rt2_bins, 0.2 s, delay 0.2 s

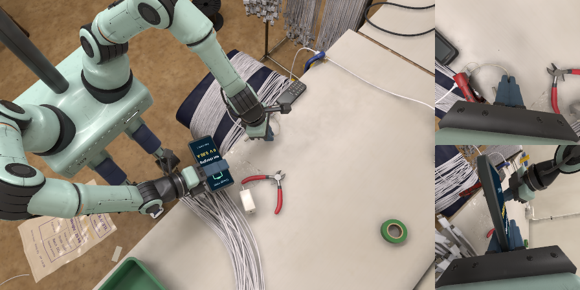R 405 156 107, 27 90 -34, 27 26 92, 13. L 421 335 39, 25 18 -95, 57 -82 0, 4. Camera 690 -8 986, -35 21 -91, 71 69 -12

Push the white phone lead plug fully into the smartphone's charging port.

0 128 128 128 128 128 128 255 136 132 130 131 126 160 241
